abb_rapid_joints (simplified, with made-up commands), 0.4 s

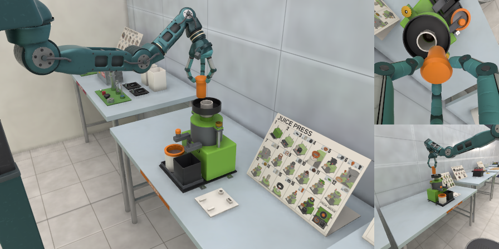R joints -3 70 53 -42 -109 -119, 668 -38 419, 1 1 -100, -22 98 1, 47, tips 0 -32 152, 27 16 152, -28 16 152. Torso joints 705. Base. Camera -126 -999 860, 53 71 -46, 79 -61 -2
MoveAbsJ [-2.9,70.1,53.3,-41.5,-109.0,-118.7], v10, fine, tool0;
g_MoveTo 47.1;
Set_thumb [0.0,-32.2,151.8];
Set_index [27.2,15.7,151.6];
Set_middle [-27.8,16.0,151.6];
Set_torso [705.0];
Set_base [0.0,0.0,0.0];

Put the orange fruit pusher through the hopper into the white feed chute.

MoveAbsJ [0.2,69.4,53.0,-40.5,-106.1,-121.0], v100, fine, tool0;
g_MoveTo 32.3;
Set_thumb [0.0,-11.7,144.1];
Set_index [3.1,3.7,140.6];
Set_middle [-2.7,2.0,139.6];
Set_base [0.1,0.0,0.0];
